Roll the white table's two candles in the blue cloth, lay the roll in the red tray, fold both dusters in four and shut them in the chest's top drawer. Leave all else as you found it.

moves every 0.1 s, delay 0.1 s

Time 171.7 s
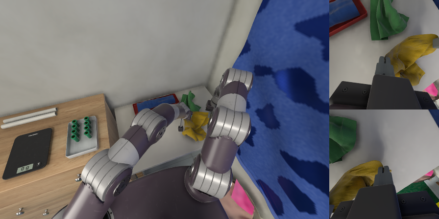C552 R574685380499600505597502476002e557576335 L530680375519586547592500462002e486589302 E480552

R492469501503488500500 L483474492
R491471501503487500500 L482474493499501500500
R488471501503485500500 L479473492
R484471500503484499500 L476472492500501500500
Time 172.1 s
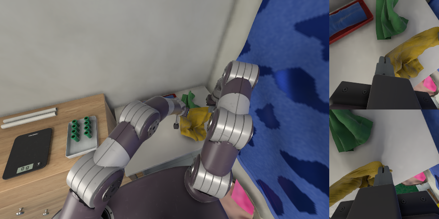C552 R571671381498600509600503494002e554566330 L523668373520586546592500460002e481577299 E480552

R480471499504483499500 L473472491500501500500
R476472498504482499500 L471473491
R473474498504482499500 L470475491500501501500
R470475498504482499500 L468477491
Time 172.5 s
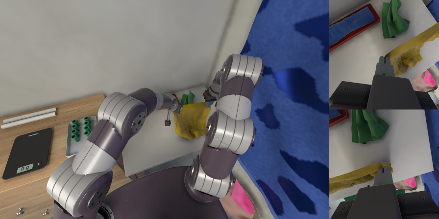C552 R561657381496599515597500522002e547555321 L511654369521586546591500459002e471561293 E480552

R469478498504482499500 L468481491499501501500
R468481499504482498500 L468485492499501500500
R468485499504482498500 L468490493
R468489500504483499500 L469493495
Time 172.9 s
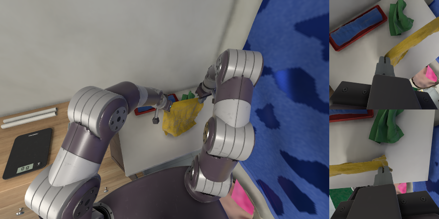C552 R549649381495598519590496544002e541550317 L499647366522586546590500457002e465555289 E480552

R468492502504484499500 L469495497
R468494504504484498500 L468496500
R467496505504485497500 L468497503
R466496506504486497500 L468497504
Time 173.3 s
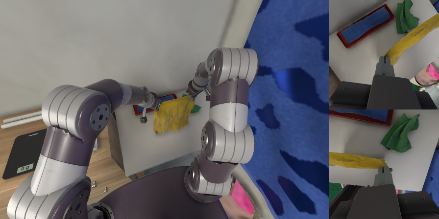C552 R536645382493597523576491564002e536548314 L486644365522586545590499457002e458552287 E480552

R466497508504487498500 L469497505
R466497508504487498500 L469498506
R466498509503487498500 L470499507
R465498509503487498500 L470499508
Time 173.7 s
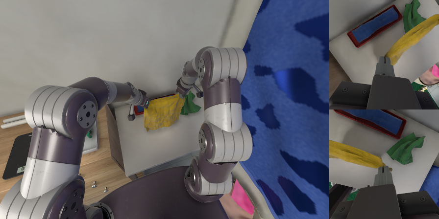C552 R522643386492596526561484577002e530548314 L473643368522586545590499457002e452552287 E480552

R466499509503487498500 L470500508
R468500509503489498500 L472500507
R479500505503493499500 L483500504
L494500501
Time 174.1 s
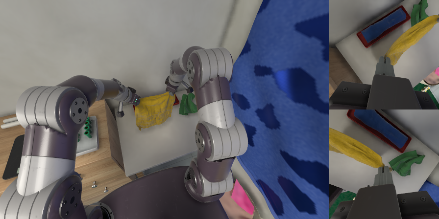C552 R506643390491595528544478587002e524550317 L460643372522586545590499457002e446553289 E480552

hold
hold
hold
hold
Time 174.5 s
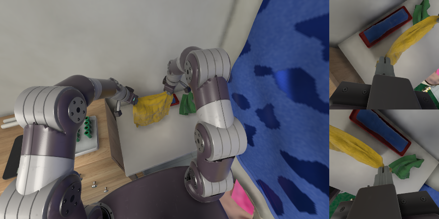C552 R506642390490595530544478587002e523550317 L459642372522586545590500457002e445553289 E480552

R499501500
hold
hold
hold
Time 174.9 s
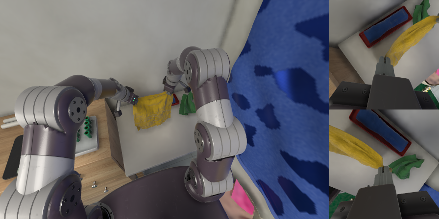C552 R506643391490595529544478587002e523550317 L459642372522586545590500457002e445553289 E480552

hold
hold
hold
hold
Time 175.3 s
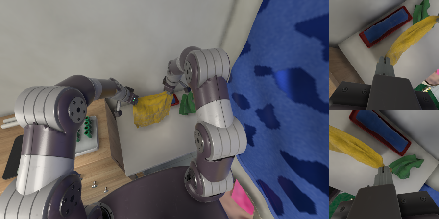C552 R506643391490595529544478587002e523550317 L459642372522586545590500457002e445553289 E480552

hold
hold
hold
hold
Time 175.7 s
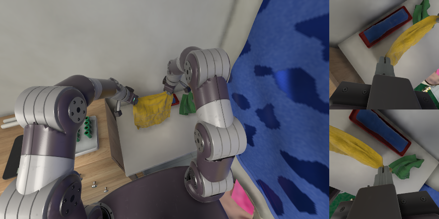C552 R506643391490595529544478587002e523550317 L459642372522586545590500457002e445553289 E480552

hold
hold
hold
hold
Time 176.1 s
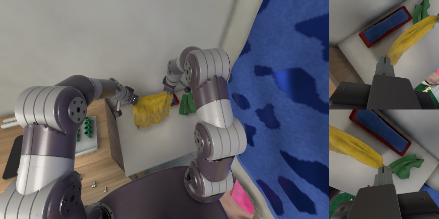C552 R506643391490595529544478587002e523550317 L459642372522586545590500457002e445553289 E480552

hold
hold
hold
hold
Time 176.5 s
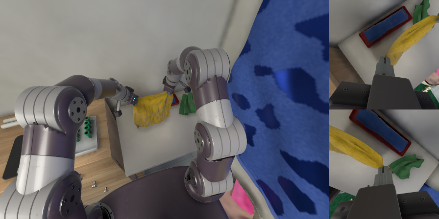C552 R506643391490595529544478587002e523550317 L459642372522586545590500457002e445553289 E480552

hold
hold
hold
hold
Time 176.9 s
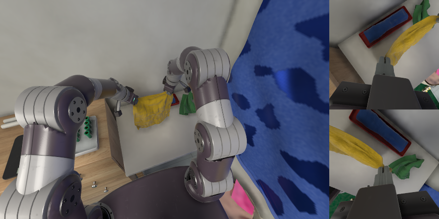C552 R506643391490595529544478587002e523550317 L459642372522586545590500457002e445553289 E480552

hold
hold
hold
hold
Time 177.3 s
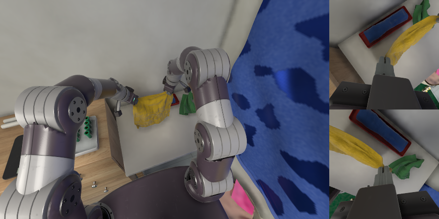C552 R506643391490595529544478587002e523550317 L459642372522586545590500457002e445553289 E480552

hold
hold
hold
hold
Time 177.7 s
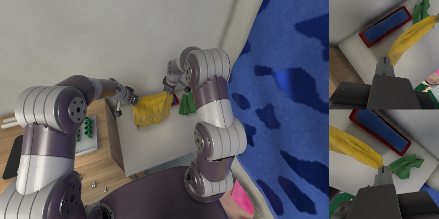C552 R506643391490595529544478587002e523550317 L459642372522586545590500457002e445553289 E480552

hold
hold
R499500500 L499500500
R497497505 L497497505
R495494511501499501500 L495494511
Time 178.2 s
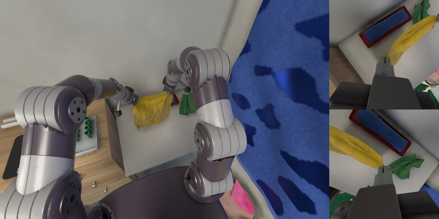C552 R505642391490595529544478587002e523551318 L459642373522586545590500457002e445553289 E480552

R494494514502499501500 L495495514
R494497515502500501500 L495497514
R495499514503500501500 L494500514
R495502514503500501500 L494502514
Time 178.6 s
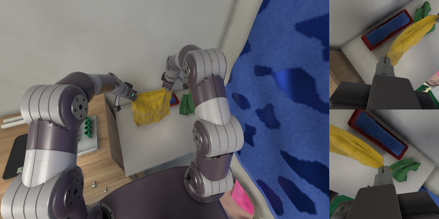C552 R503640397489594531544477587002e522553321 L457640379522587545590499457002e444556293 E480552

R494507513503500501500 L494506513
R495512511503500500500 L495511511
R498514504 L498514505
R501514497500500500500 L501515498
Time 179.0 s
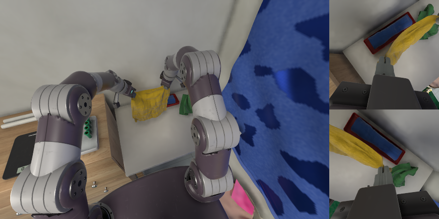C552 R501644403488593535544474586002e521556324 L455644384522587545590499457002e443560298 E480552

R503515490498500500500 L503515490
R505516485498500499500 L505516485
R506516482498500499500e500501499 L506516483e503496498
R506516482498500499500e501500498 L506517482
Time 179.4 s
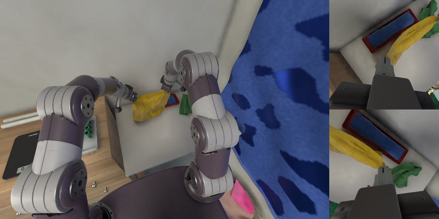C552 R503650399489594533544475586002e522557324 L457650381522586546590500457002e444560297 E480552

R506516482497500499500e501501500 L505516482
R506516482497500499500e501501500 L505516482
R506514482497500499500 L506515482
R506514481497499498500 L506515481
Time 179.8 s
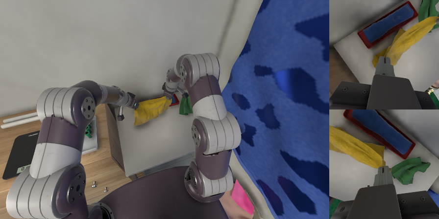C552 R505656393490595529544478587002e522557324 L459656374522586546591500458002e445561295 E480552

R506514481497499498500 L506515481
R506514480496500499500 L506515480
R507514480496500499500 L506514481
R507513480497500499500 L507513480
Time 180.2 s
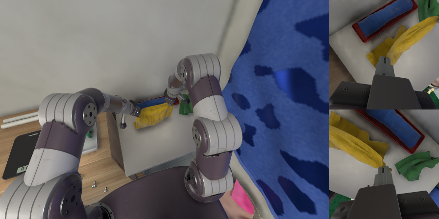C552 R507662385491597525543481588002e522557323 L461662367522586546591500458002e447562292 E480552

R507511480497500499500 L507512480
R507510480497500499500 L506511480
R506510480497500499500 L506511480499501501500
R506510480497500499500 L506510480498501501500
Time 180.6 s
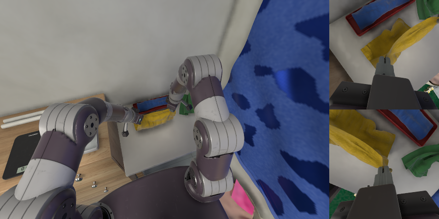C552 R511668376493598520543485589002e523557322 L465667358522586546590500457002e448565286 E480552

R506509481498500499500 L506509480497500501500
R506507481498500499500 L506508481
R507507481498500499500 L506509480498500501500
R507507481498500499500 L506508481498500501500
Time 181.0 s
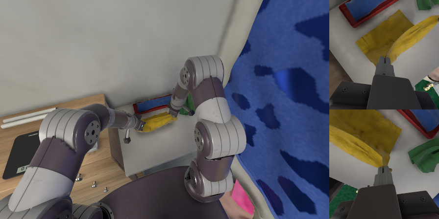C552 R514671368494598516543488589002e524557321 L467671350520588543590500457002e450566282 E480552

R506507482498500499500 L506507481498500501500
R505507482498500499500 L506507482498500500500
R506506482498499499500 L506506482498501500500
R506504483498499499500 L506506482498501501500
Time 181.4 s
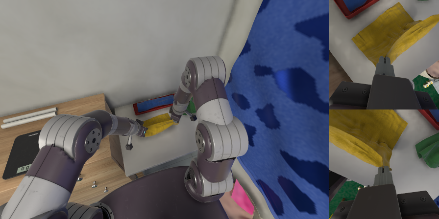C552 R516674361495599514543489590002e525557320 L470674343519589540590500457002e452566279 E480552

R506504483498500499500 L506506483498500501500
R505504483 L506505484
R505504484498500500500 L505505483498500500500
R505504484 L505504483
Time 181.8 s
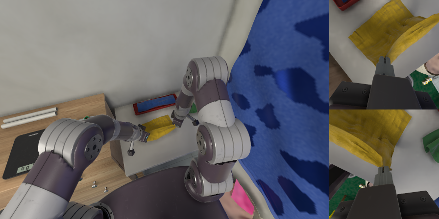C552 R518675355496599512542491590002e525556319 L472675337518590539590500457002e453566277 E480552

R503502490499500499500 L503502490
R501501496
hold
hold
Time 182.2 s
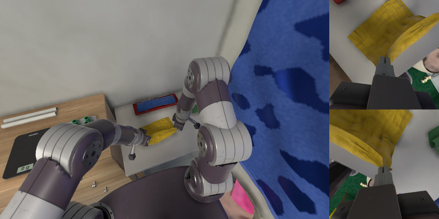C552 R520676351497599510542492590002e526556318 L474676333518591537590500457002e453566275 E480552

L500501499
L500501498500500501500
R499500500 L499501500
R496501505500499500500 L496501505499499500500
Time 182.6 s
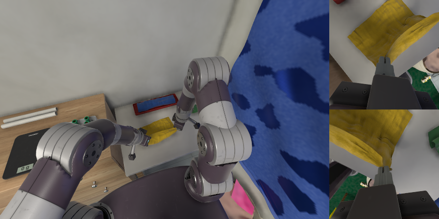C552 R520676351497599510542492590002e526556318 L474676333517591537590500457002e454566275 E480552

R493502510500498500500 L493502509499498500500
R491503513500497500500 L492503511499497501500
R491502514 L492504512499497501500
R491503513500498500500 L492504512499497501500
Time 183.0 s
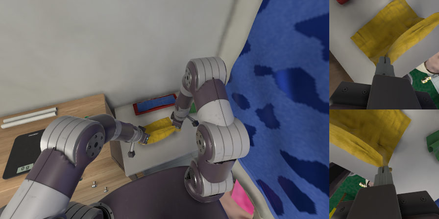C552 R518677355497599510540492591002e524557320 L471677336516592536591500460002e454565280 E480552

R491503513501497500500 L492504511499497500500
R491504513501497500500 L491506511499498500500
R491505514500498500500 L491507512499498500500
R490506515500498500500 L491508513499498501500
